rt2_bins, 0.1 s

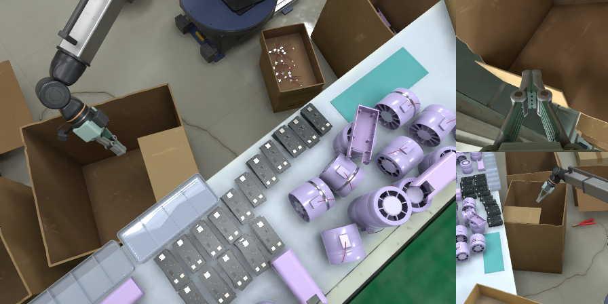R 770 440 538, -17 66 -73, -54 -68 -50, 0. Camera 738 816 1485, -21 -18 -96, -78 63 5

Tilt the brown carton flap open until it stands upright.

0 125 137 119 130 129 128 255
